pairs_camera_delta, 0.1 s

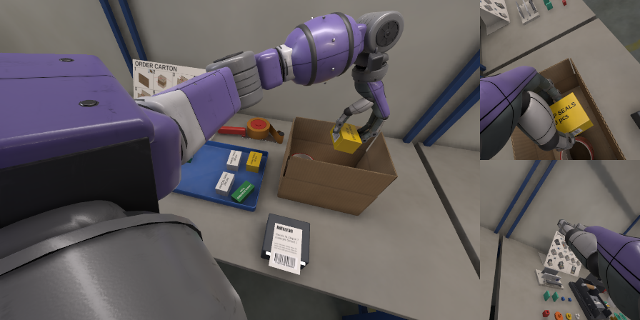R 581 240 147, 33 30 90, 57 -82 6, 30, tips 55 104 74, 26 144 97, 4 153 102, -18 147 95. L 285 -68 495, -36 68 64, -92 -39 -11, 46, tips 15 -15 124, 22 -76 125, 4 -76 125, -13 -75 122. Base. Head 51 48. Camera 601, 0 -67 -75

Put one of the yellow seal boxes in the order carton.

R: position x=+0 y=+0 z=+0 rotation rx=+0.1 ry=+0.0 rz=+0.1 grip=-1 thumb thumb_x=+0 thumb_y=+0 thumb_z=+0 middle middle_x=+0 middle_y=+0 middle_z=+1 ring ring_x=+0 ring_y=+0 ring_z=+0 | L: position x=+11 y=+5 z=+4 rotation rx=+0.5 ry=+3.3 rz=+3.5 grip=-15 thumb thumb_x=+0 thumb_y=-12 thumb_z=-2 index index_x=+0 index_y=+7 index_z=-1 middle middle_x=+0 middle_y=+4 middle_z=-1 ring ring_x=+0 ring_y=+2 ring_z=+0 | base forward=+0 left=+0 turn_left=+0.0 | head pan=-0.1 tilt=+0.0
